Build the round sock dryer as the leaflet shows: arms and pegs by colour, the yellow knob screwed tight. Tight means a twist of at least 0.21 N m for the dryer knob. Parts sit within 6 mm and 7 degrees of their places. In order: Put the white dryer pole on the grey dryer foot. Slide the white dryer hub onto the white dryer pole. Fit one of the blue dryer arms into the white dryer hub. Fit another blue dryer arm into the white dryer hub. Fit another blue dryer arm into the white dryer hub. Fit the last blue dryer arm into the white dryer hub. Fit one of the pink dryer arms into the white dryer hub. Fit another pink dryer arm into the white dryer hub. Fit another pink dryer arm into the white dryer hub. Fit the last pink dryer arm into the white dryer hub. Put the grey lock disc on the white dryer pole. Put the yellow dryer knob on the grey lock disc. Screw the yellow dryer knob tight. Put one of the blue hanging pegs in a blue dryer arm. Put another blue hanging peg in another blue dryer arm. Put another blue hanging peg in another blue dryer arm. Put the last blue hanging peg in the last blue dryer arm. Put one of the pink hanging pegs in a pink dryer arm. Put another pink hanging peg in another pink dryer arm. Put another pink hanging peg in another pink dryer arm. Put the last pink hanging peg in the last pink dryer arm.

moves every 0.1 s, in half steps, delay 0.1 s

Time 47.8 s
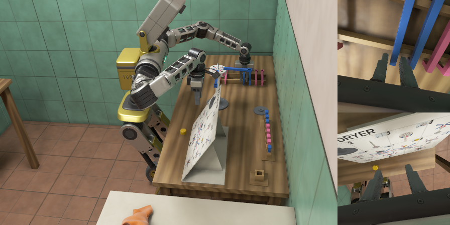C536 R516717574500600500482500402046e463677528 L597785724500600500598500479011e534706750

hold
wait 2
L500480500
L500456500
L498434499
L493422496e492460510
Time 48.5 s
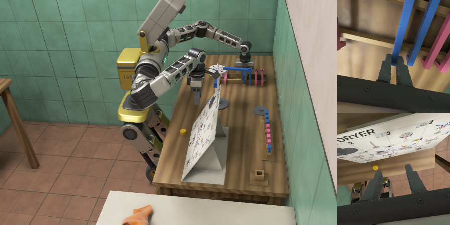C536 R516717574500600500482500402046e463677528 L597777724500600500598500479011e533703752

L481408484
L467400472
L457398462501498502500
L451400455
L446402453500498500500e484456509
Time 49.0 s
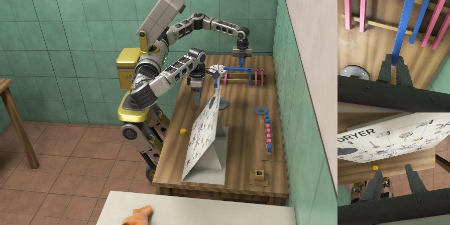C536 R516717574500600500482500402046e463676528 L589753717500600500598500480011e528691757

L441406450500498500500e483456507
L435412445501498502500e490466501
L430422440e495470495
L424436434e496470493
L419450429e501470487
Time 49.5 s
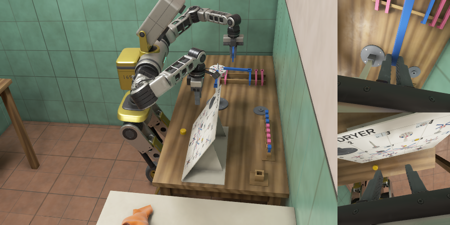C536 R516717574500600500482500402046e463677528 L572730703501600500598499481011e525682757

L419470429
L424488434
L445502451
L467510470
L484510486
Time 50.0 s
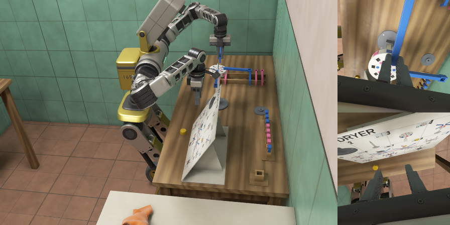C536 R516717574500600500482500402046e463677528 L554725687500600500598500481011e527678753

hold
L499500498
hold
hold
L501502498
L500504494
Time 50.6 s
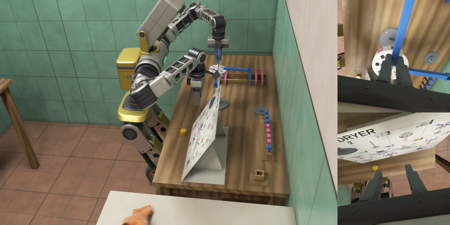C536 R516717574500600500482500402046e463677528 L552726685500600500598500481011e527678753

L501504496
L501506498
L500510500
L500516500
L500522500
